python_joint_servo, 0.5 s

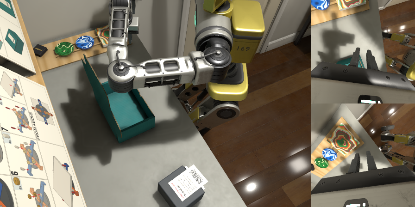R joints 84 52 -71 117 93 -104 151, 387 -205 191, 0 0 -100, -100 -5 0, 20. L joints 91 20 -80 105 94 -89 -1, 378 -15 193, 1 -18 -98, -100 -5 0, 20. Torso joints 389. Base. Camera 198 861 1037, 3 -56 -83, -100 -8 2
right.servo_j([1.459, 0.914, -1.235, 2.035, 1.617, -1.822, 2.633])
right.gripper.move(0.020)
left.servo_j([1.584, 0.344, -1.400, 1.841, 1.633, -1.557, -0.021])
left.gripper.move(0.020)
torso.move(0.389)
base.move(0.000, 0.000, 0.000)

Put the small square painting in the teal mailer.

right.servo_j([1.426, 0.880, -1.257, 1.696, 1.502, -1.781, 2.099])
left.servo_j([1.562, 0.091, -1.454, 1.528, 1.537, -1.510, 0.126])
